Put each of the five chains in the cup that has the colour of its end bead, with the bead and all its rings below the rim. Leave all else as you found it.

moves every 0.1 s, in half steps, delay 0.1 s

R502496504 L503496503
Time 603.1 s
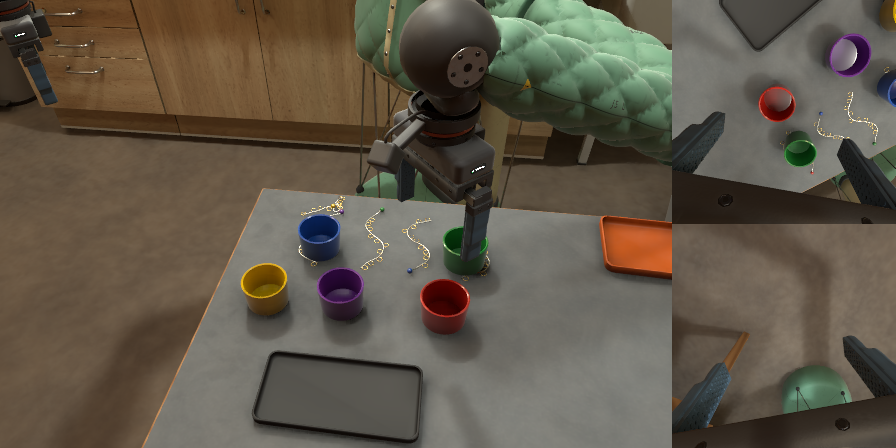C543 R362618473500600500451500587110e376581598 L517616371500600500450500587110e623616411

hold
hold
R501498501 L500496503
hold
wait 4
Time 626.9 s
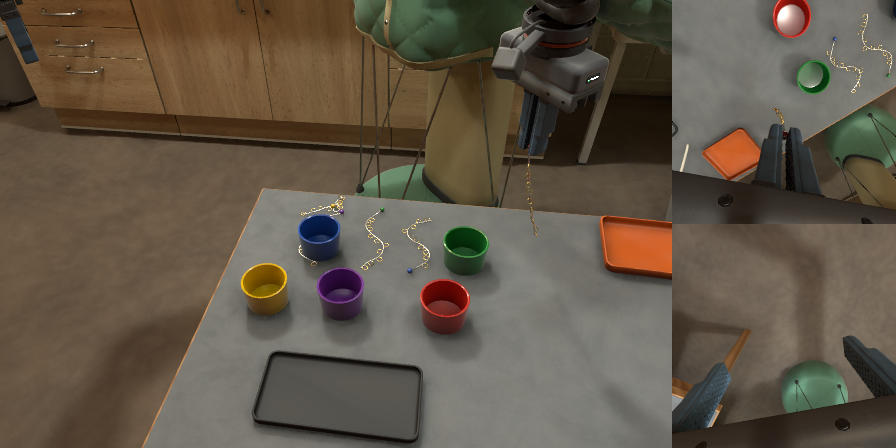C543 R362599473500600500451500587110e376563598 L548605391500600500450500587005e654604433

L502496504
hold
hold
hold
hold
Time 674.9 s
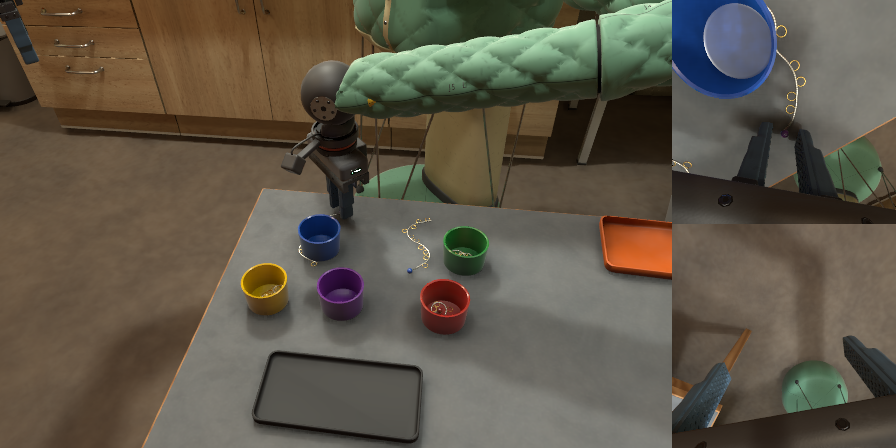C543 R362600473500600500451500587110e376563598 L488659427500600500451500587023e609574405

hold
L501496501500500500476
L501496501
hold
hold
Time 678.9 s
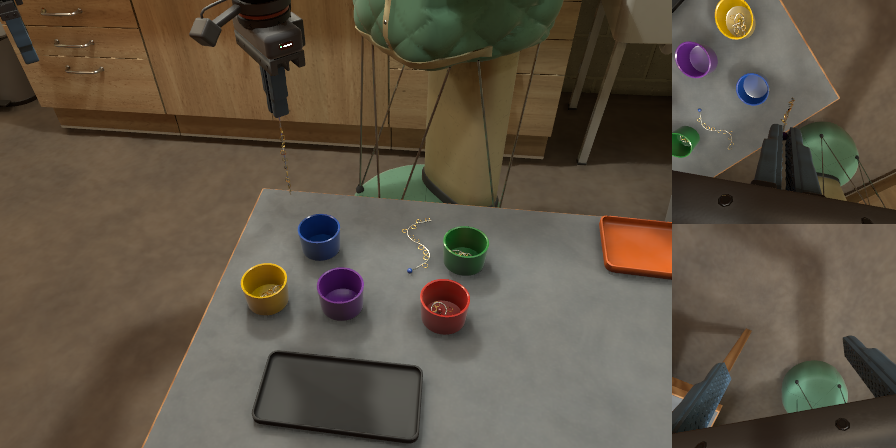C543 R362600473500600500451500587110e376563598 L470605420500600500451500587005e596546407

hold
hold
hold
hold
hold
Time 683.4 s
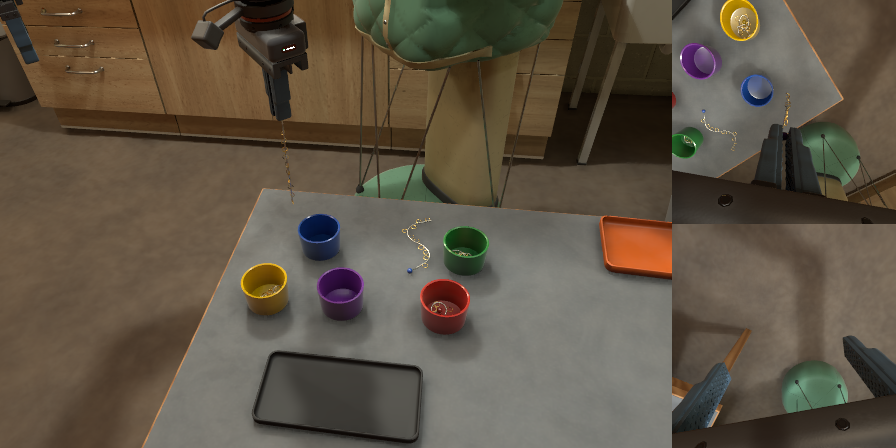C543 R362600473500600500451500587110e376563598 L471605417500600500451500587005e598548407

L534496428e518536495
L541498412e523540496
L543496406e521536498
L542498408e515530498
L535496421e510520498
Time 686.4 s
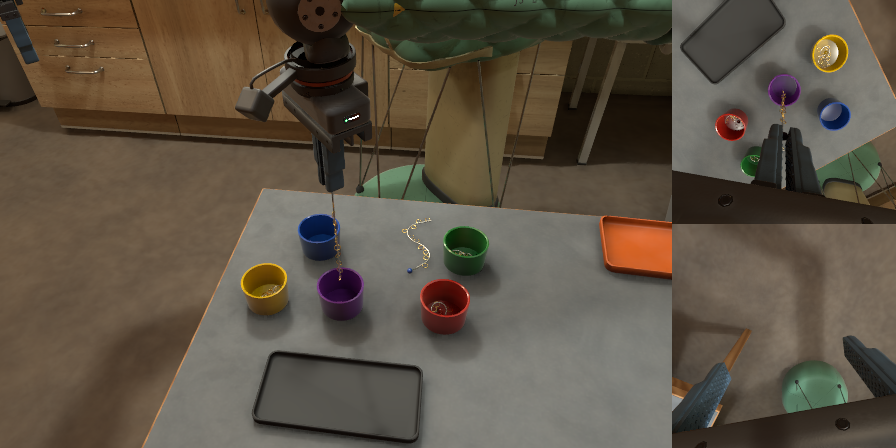C543 R362600473500600500451500587110e376563598 L488605379500600500451500587005e611565407

hold
hold
hold
hold
hold
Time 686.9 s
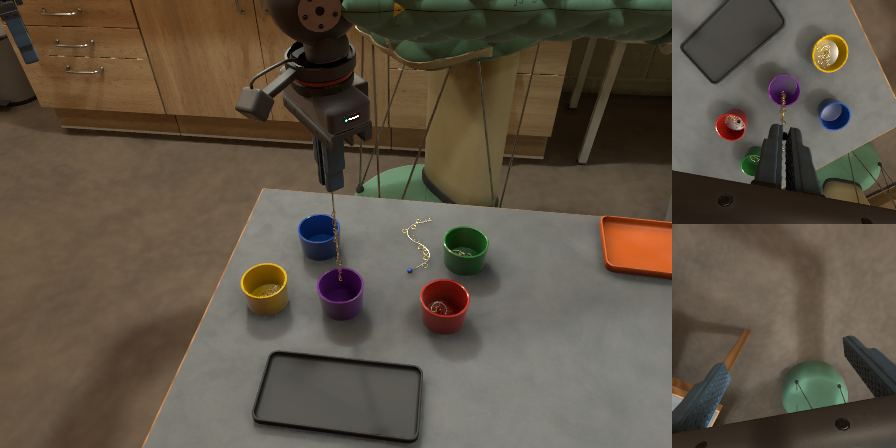C543 R362600473500600500451500587110e376563598 L488605379500600500451500587005e611565407

hold
hold
L502526504
L502560504
L501586501
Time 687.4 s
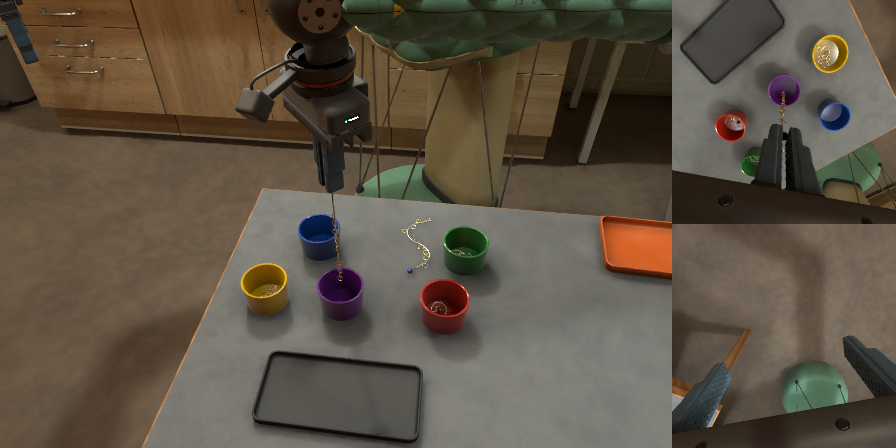C543 R362599473500600500451500587110e376563598 L488607379500600500451500587005e611565407

L501596501
L500598503e487514493
L502602504e487512493
L502598504e480508492
L502596504
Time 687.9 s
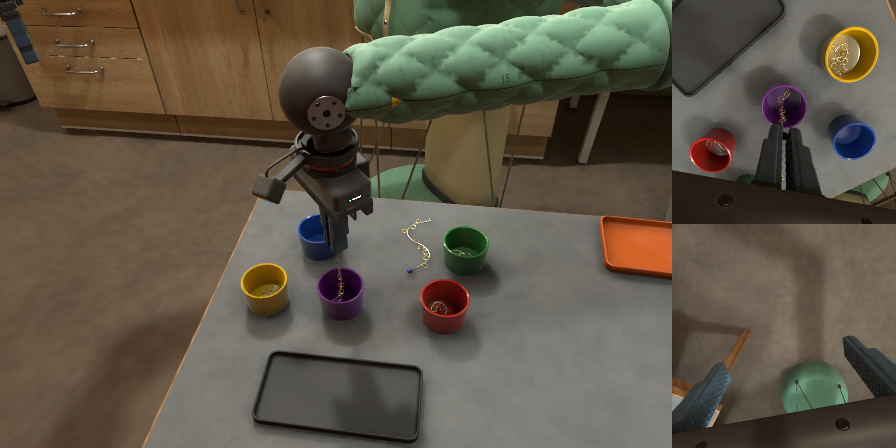C543 R362600473500600500451500587110e376563598 L488633379500600500451500587005e612572406

L502582504
L501562501
L503546503
L502530504500500500510
L502514504
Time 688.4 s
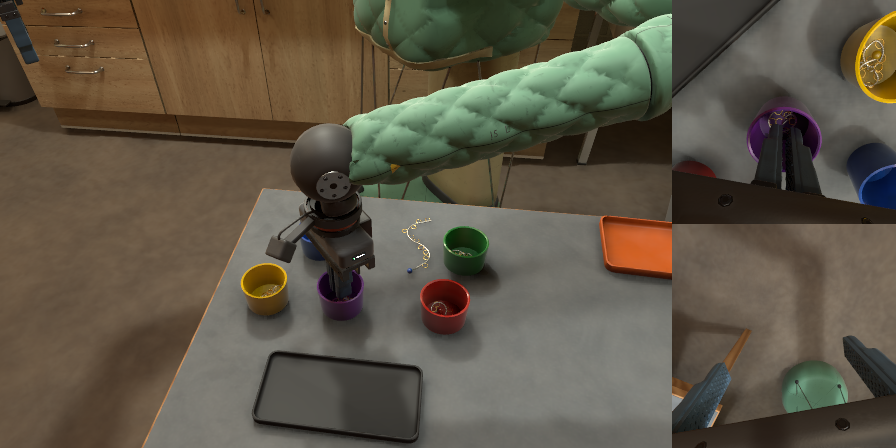C543 R362600473500600500451500587110e376563598 L488653379500600500451500587005e610574405

L501500501
hold
hold
hold
hold
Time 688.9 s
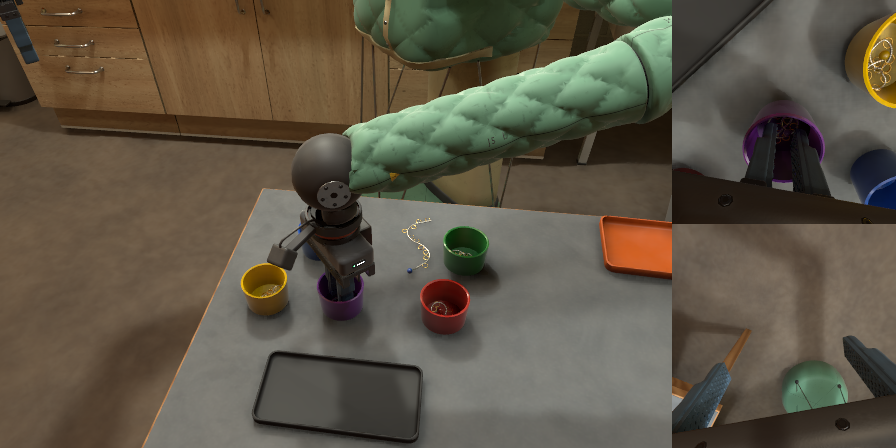C543 R362599473500600500451500587110e376563598 L488656379500600500451500587015e609574405

hold
hold
hold
hold
L503454503
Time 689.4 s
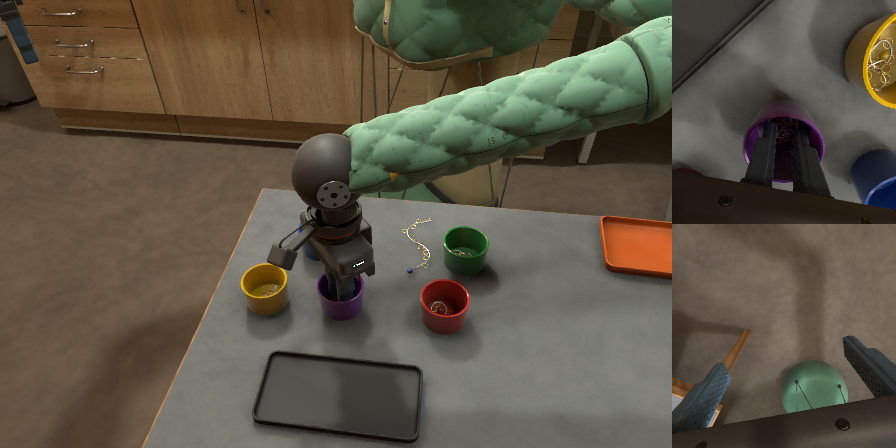C543 R362600473500600500451500587110e376563598 L488656379500600500451500587015e609574405

L506416505
L526412516
L549438529500500500508
L571468538
L578492542
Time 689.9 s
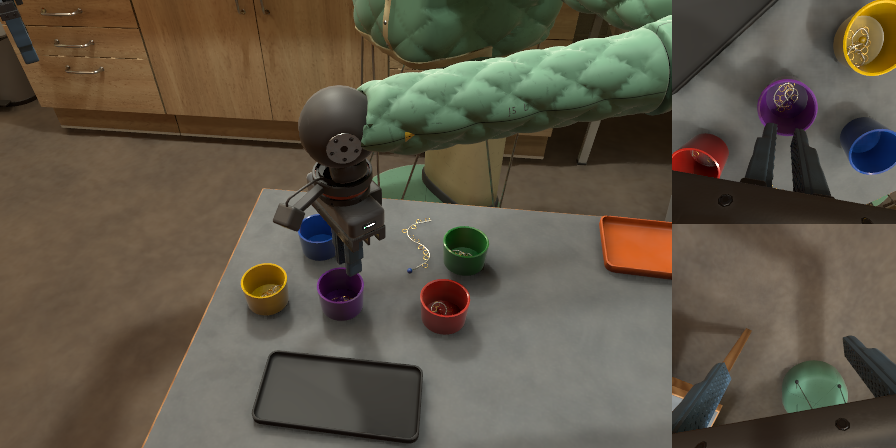C543 R362600473500600500451500587110e376563598 L493641382500600500451500587015e617580408

L579516544e559610533
L574528541
L559534533
L536530523
L517520514
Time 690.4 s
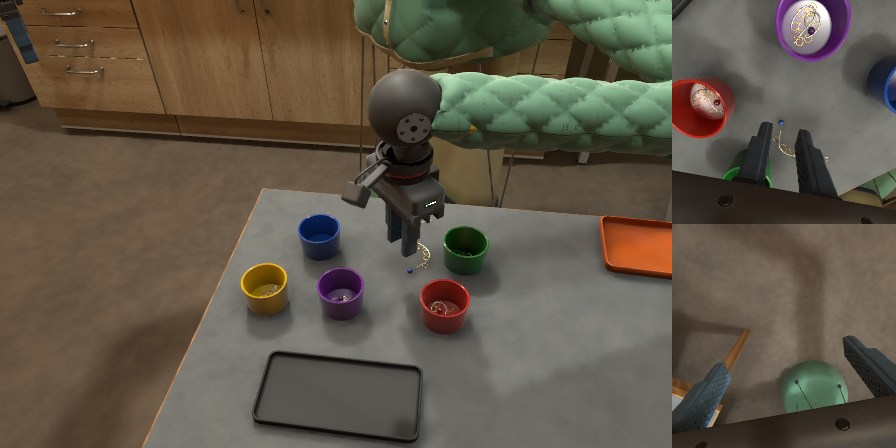C543 R362599473500600500451500587110e376563598 L511645391499600500451500587023e633611418

R500498503
hold
L501496501
hold
R503496503
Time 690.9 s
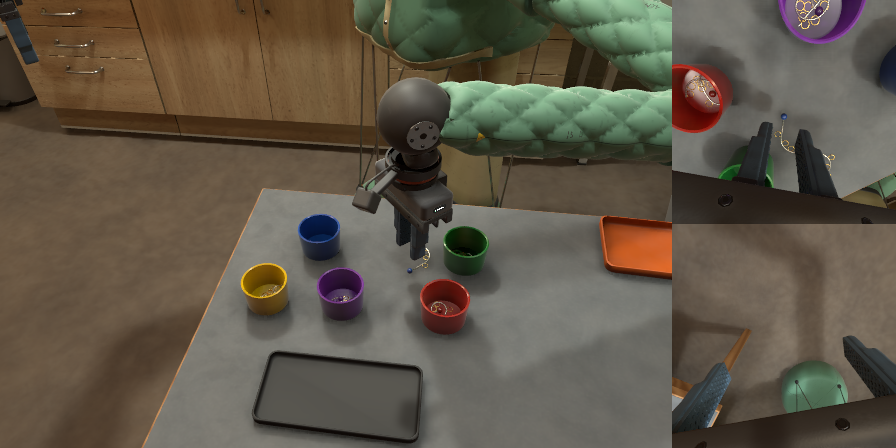C543 R362600473500600500451500587110e376563598 L513648393500600500451500587023e635614420

hold
hold
hold
L503530503
L503560503
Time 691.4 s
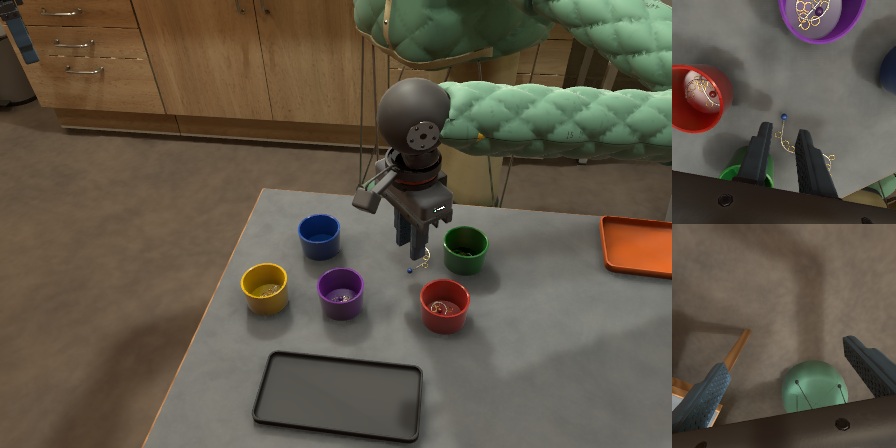C543 R362600473500600500451500587110e376563598 L513648393500600500451500587023e635614420

L503560503
R500496503 L500538503
L502516504
L502502504
hold
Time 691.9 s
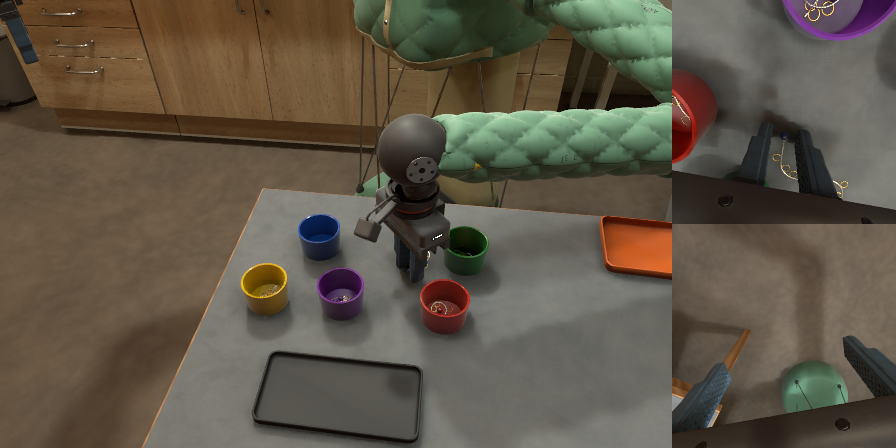C543 R362599473500600500451500587110e376563598 L513660393500600500451500587023e636617421

L501496501500500500476
hold
hold
hold
hold
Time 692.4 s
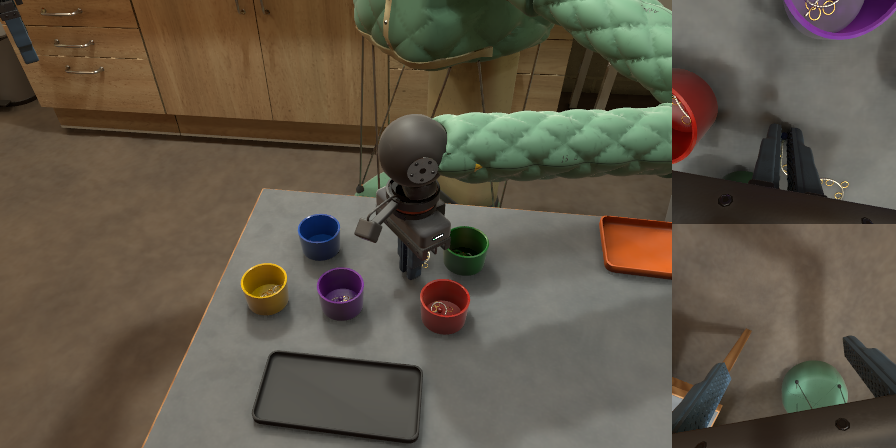C543 R362599473500600500451500587110e376563598 L513660393500600500451500587006e636617421

hold
hold
hold
hold
hold
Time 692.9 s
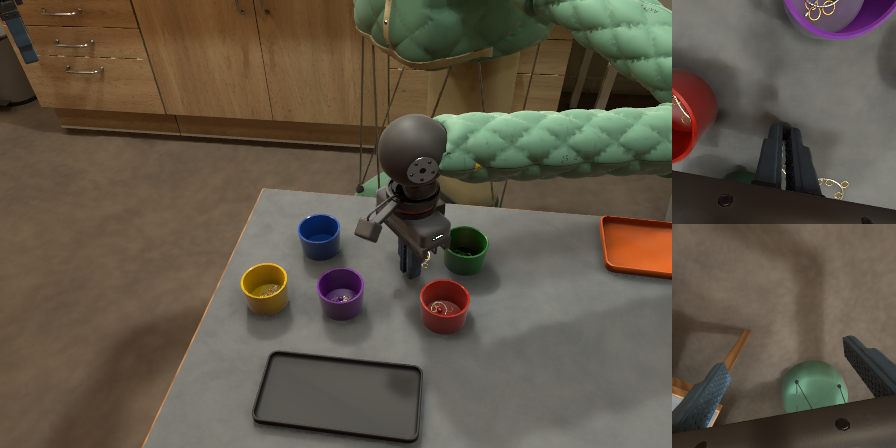C543 R362599473500600500451500587110e376563598 L513660393500600500451500587005e636617421

L500470503e491478489
L500440503e488472486
L500408503e485468484
L502392504e482466481
L500380503e478456477
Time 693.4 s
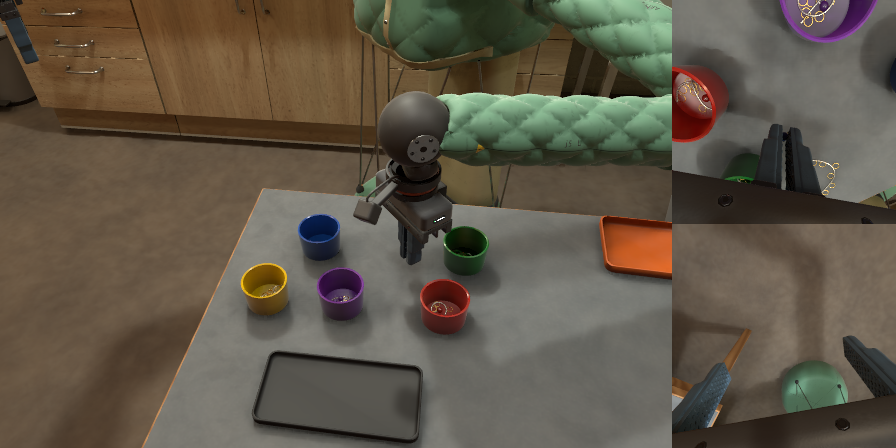C543 R362599473500600500451500587110e376563598 L513649393500600500451500587005e635615420

L499382504e476448475
L489384509
L476390514
L465402520
L454410526
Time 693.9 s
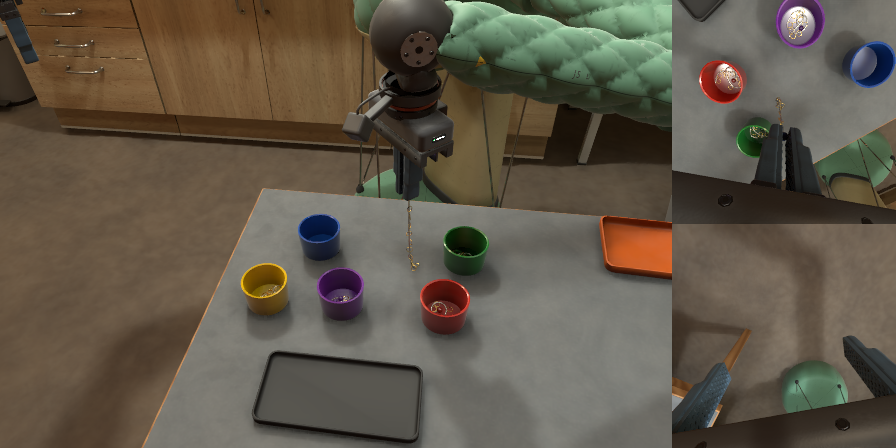C543 R362599473500600500451500587110e376563598 L511620394500600500451500587005e629603414

L440434532
L428454537
L424476541
L424490541
L435496535e440420488
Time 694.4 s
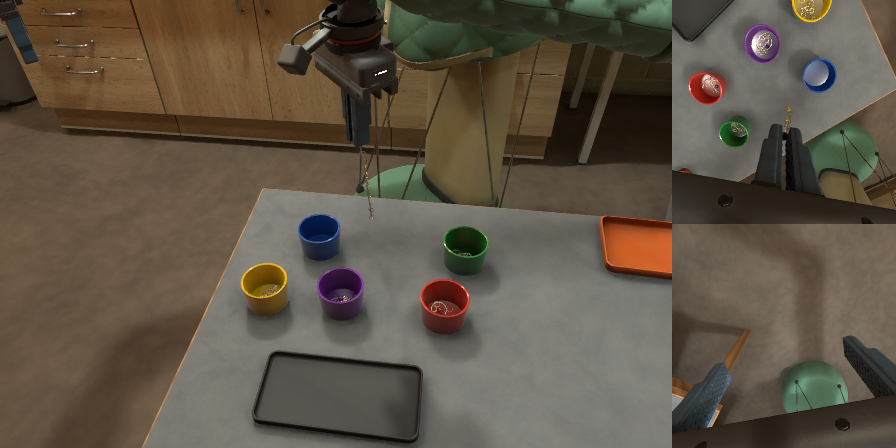C543 R362599473500600500451500587110e376563598 L494605401501600500451501587005e617575408

L449498529e449442491
L463500523e459454494
L470496518
L483494512
L495496506
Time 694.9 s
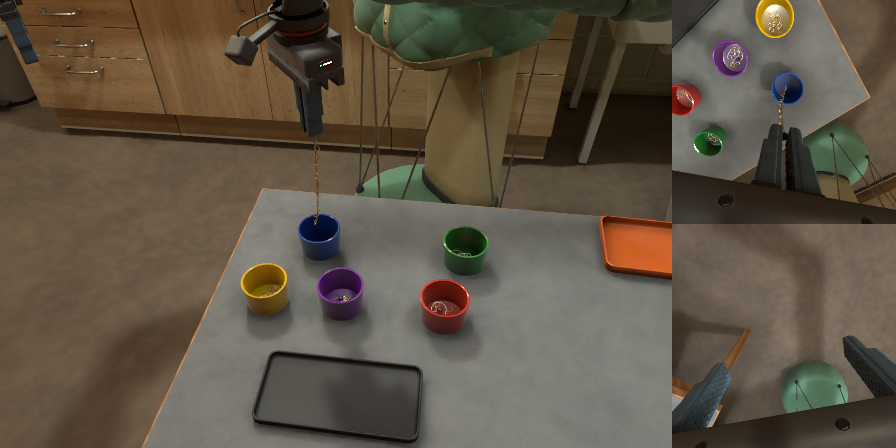C543 R362600473500600500451500587110e376563598 L481605408500600500451500587005e607561407

hold
hold
hold
L502496504
hold
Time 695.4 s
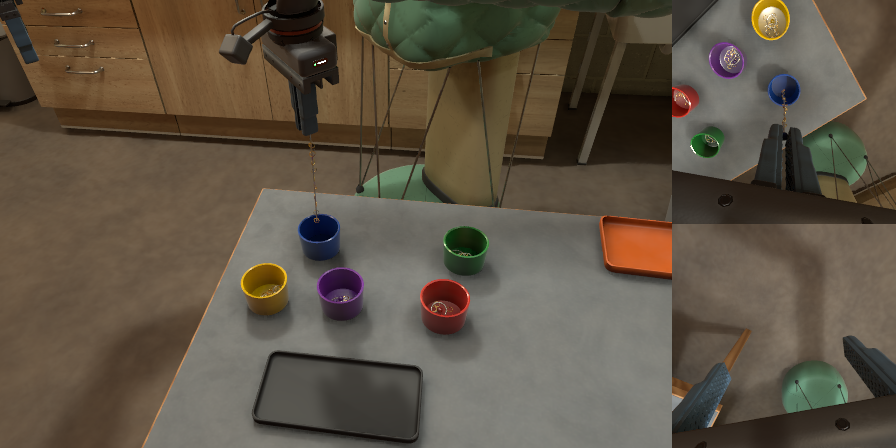C543 R362599473500600500451500587110e376563598 L480605408500600500451500587005e606560407

hold
hold
hold
hold
hold
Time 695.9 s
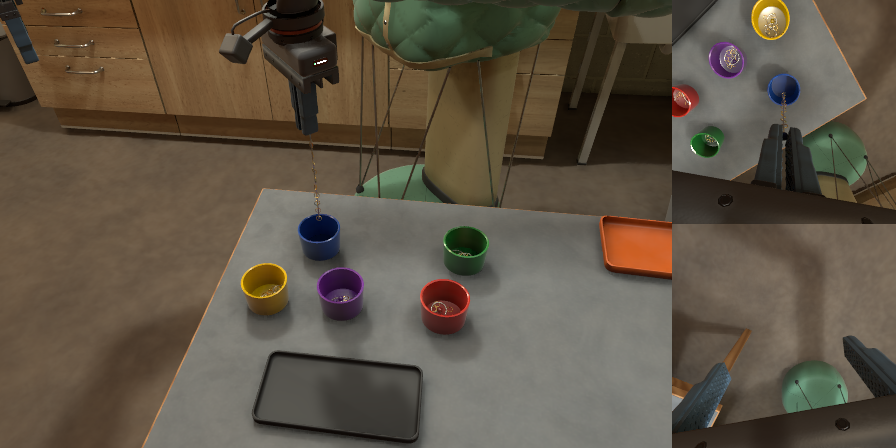C543 R362599473500600500451500587110e376563598 L480605408500600500451500587005e606560407

hold
hold
hold
hold
hold
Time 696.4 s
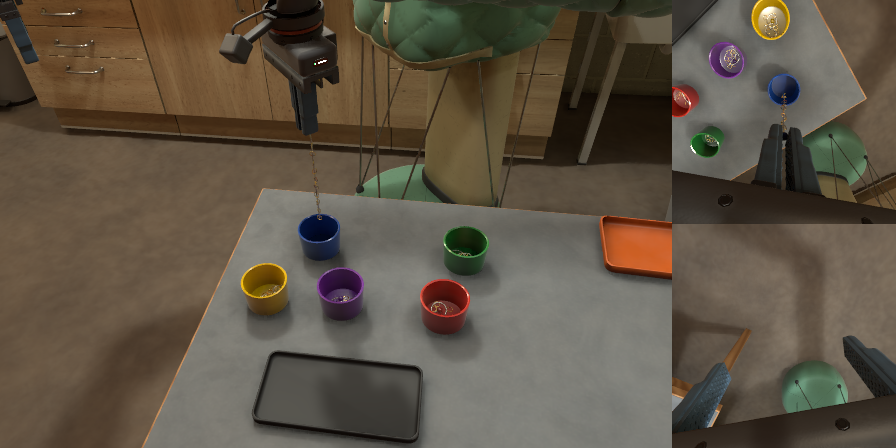C543 R362599473500600500451500587110e376563598 L480605408500600500451500587005e606560407

hold
hold
hold
hold
hold
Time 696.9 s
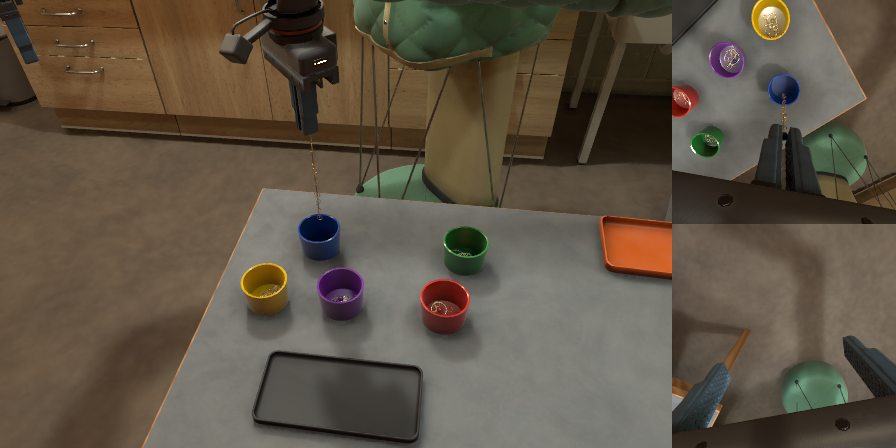C543 R362599473500600500451500587110e376563598 L480605408500600500451500587005e606560407

hold
hold
hold
hold
hold
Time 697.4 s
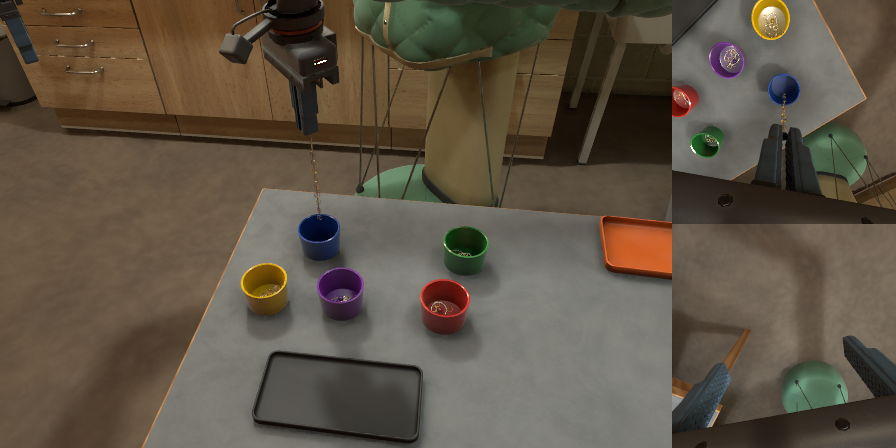C543 R362599473500600500451500587110e376563598 L480605408500600500451500587005e606560407

hold
hold
L500502503
L500528503
L502558504
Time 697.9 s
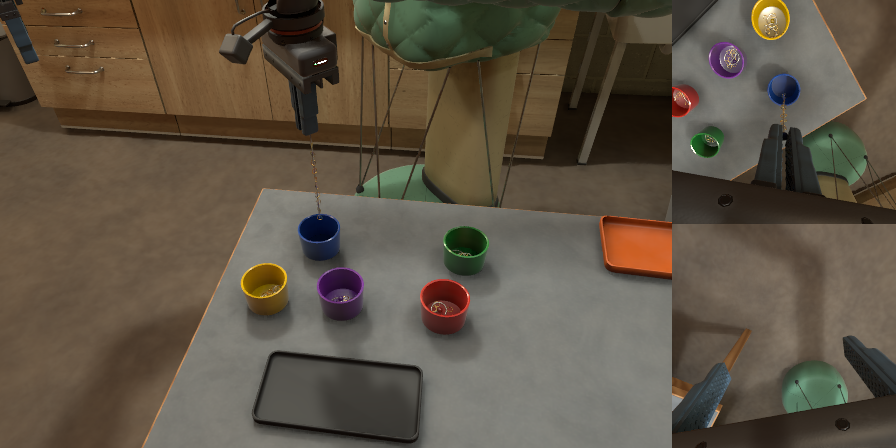C543 R362599473500600500451500587110e376563598 L480605408500600500451500587005e606560407

L503582503
L501592501
L501600501e488520492
L502600504e484520491
L502598504e481516491
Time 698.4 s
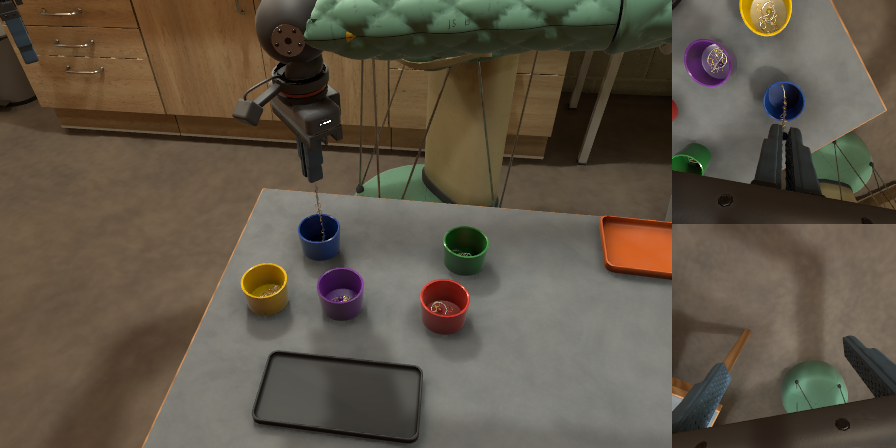C543 R362599473500600500451500587110e376563598 L480627408500600500451500587005e606565405

L502598504
L500582503
L501564501
L501544501
L503530503500500500510
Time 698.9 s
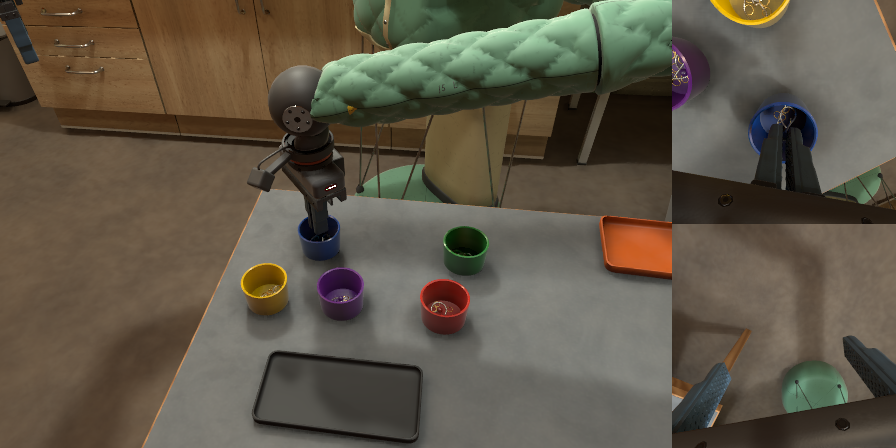C543 R362599473500600500451500587110e376563598 L480651408500600500451500587005e604569404

L502514504
hold
hold
hold
hold
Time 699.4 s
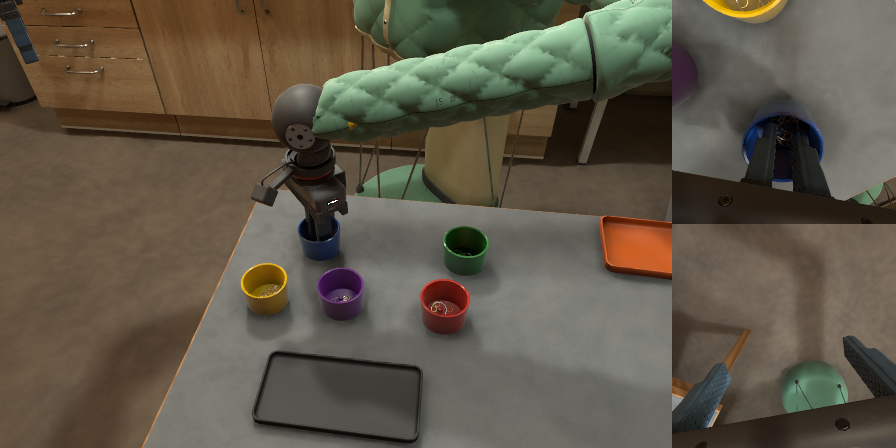C543 R362599473500600500451500587110e376563598 L480656408500600500451500587015e603569404

hold
hold
hold
hold
hold
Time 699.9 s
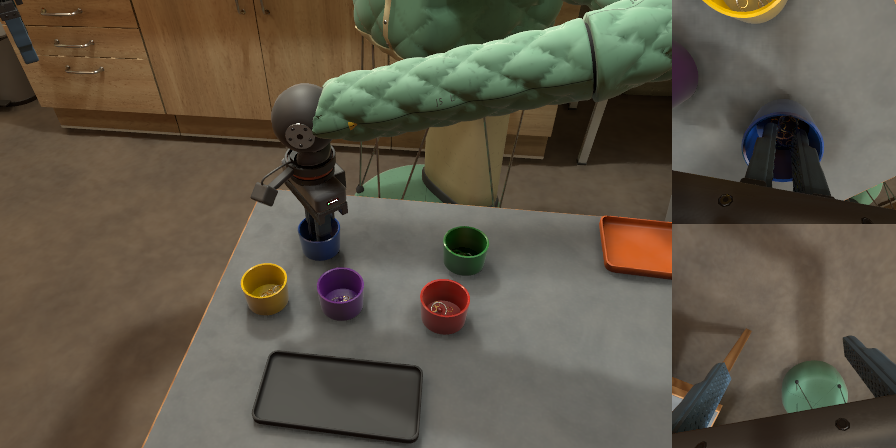C543 R362599473500600500451500587110e376563598 L480656408500600500451500587015e603569404

L501470501
L501442501
L504416504
L512404508500500500540e510498504
L526402516500500500540
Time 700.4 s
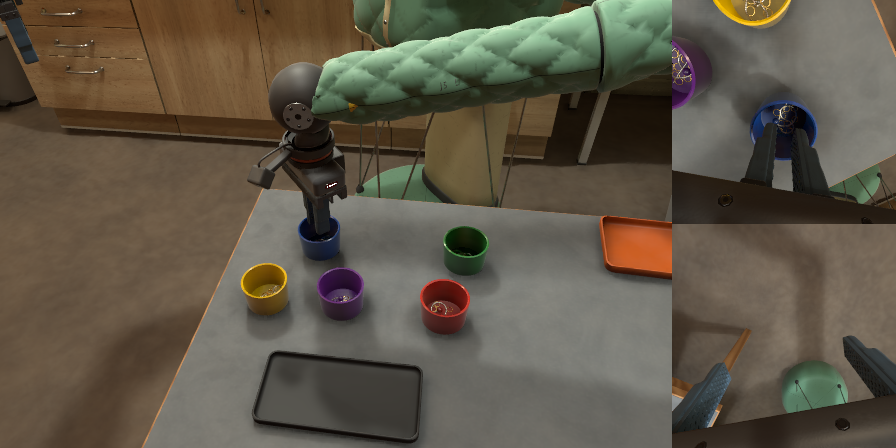C543 R362599473500600500451500587110e376563598 L480646408500600500451500587015e605568404

L539412523500500500540
L543432527500502500532
L541456524
L526478516
hold
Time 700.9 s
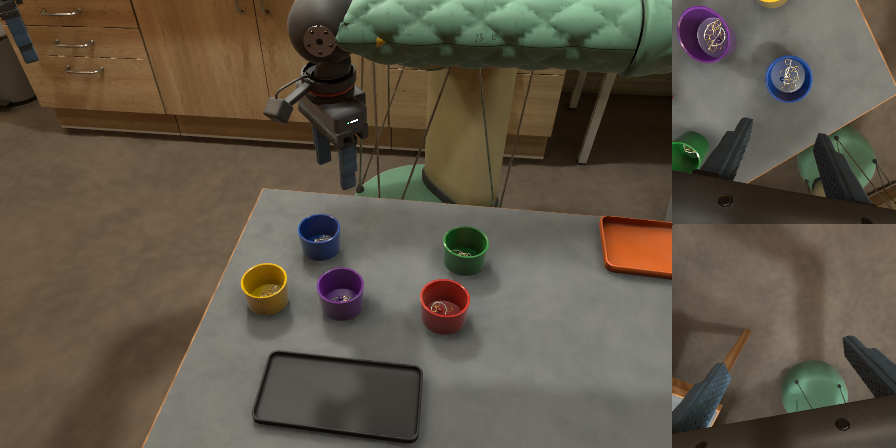C543 R362599473500600500451500587110e376563598 L489627413499600500451500587060e615576407

hold
hold
hold
hold
hold
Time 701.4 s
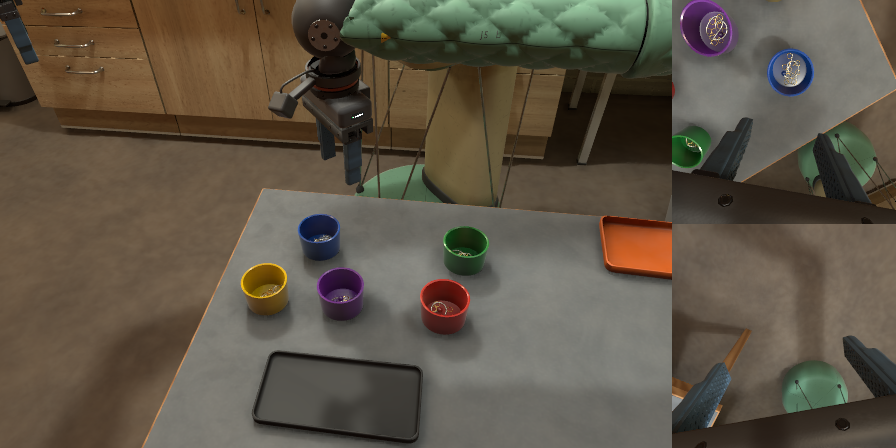C543 R362600473500600500451500587110e376563598 L490626414500600500451500587060e616577407

hold
hold
hold
hold
hold
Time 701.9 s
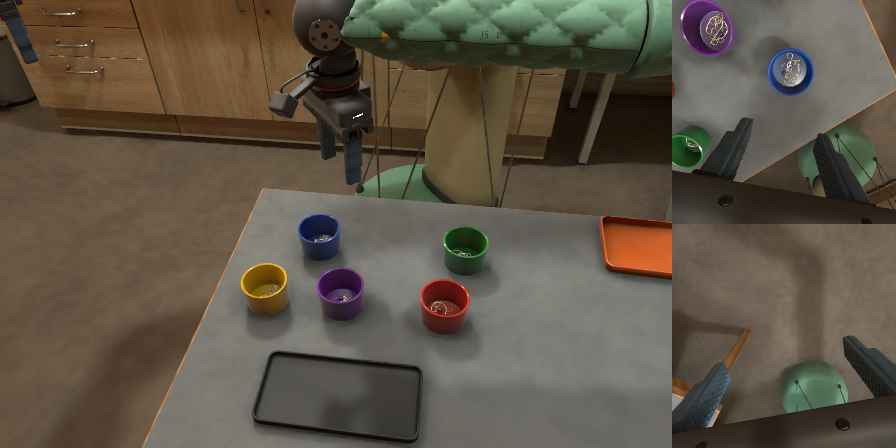C543 R362599473500600500451500587110e376563598 L490626414500600500451500587060e616577407

hold
hold
hold
hold
hold
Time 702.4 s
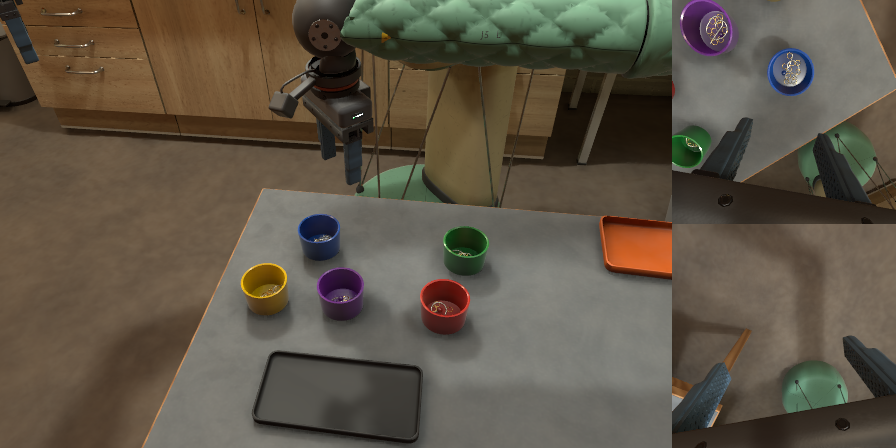C543 R362599473500600500451500587110e376563598 L490626414500600500451500587060e616577407

hold
hold
hold
hold
hold
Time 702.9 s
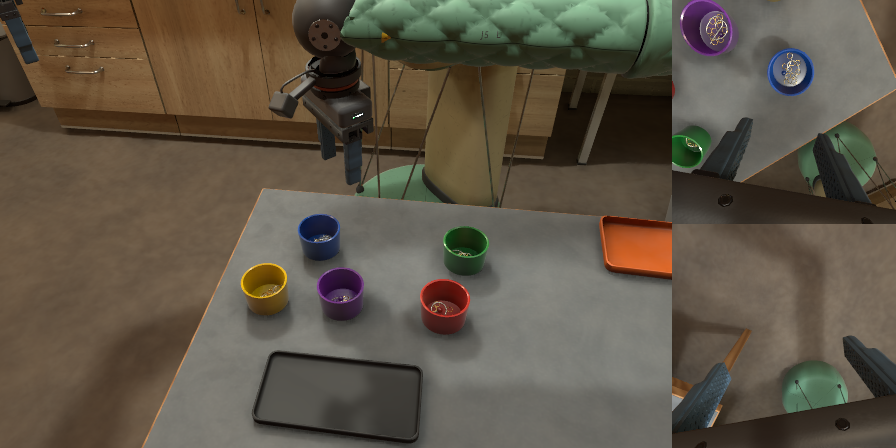C543 R362599473500600500451500587110e376563598 L490626414500600500451500587060e616577407

hold
hold
hold
hold
hold
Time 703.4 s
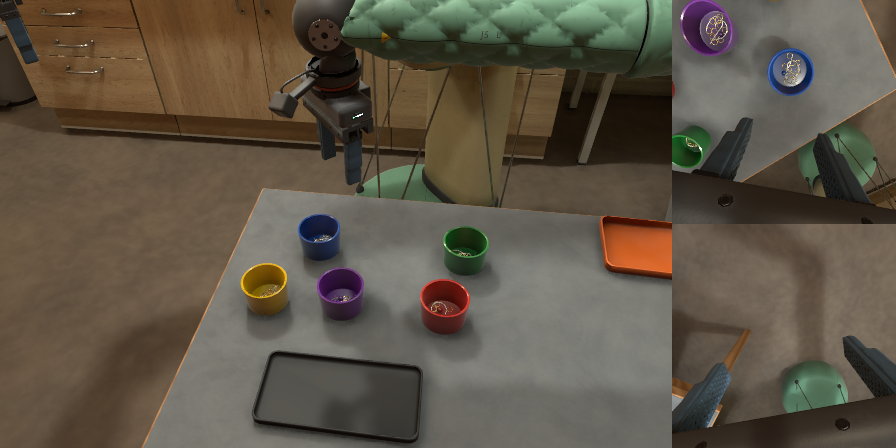C543 R362599473500600500451500587110e376563598 L490626414500600500451500587060e616577407

hold
hold
hold
hold
hold
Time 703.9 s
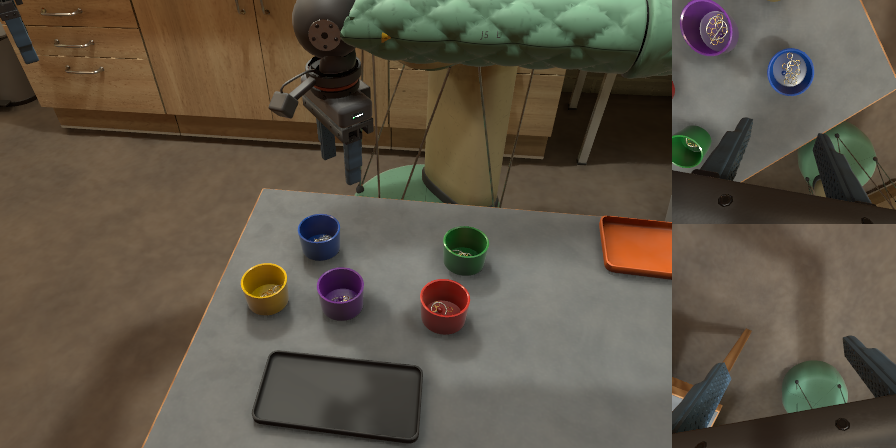C543 R362599473500600500451500587110e376563598 L490626414500600500451500587060e616577407

hold
hold
hold
hold
hold
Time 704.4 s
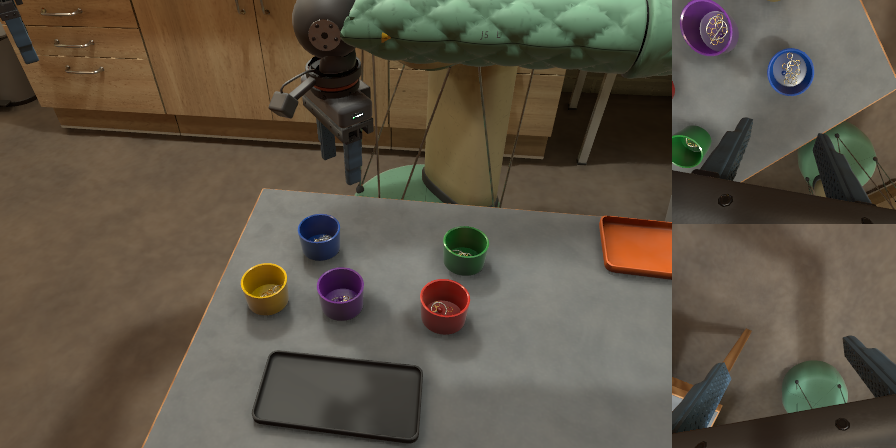C543 R362599473500600500451500587110e376563598 L490626414500600500451500587060e616577407

done
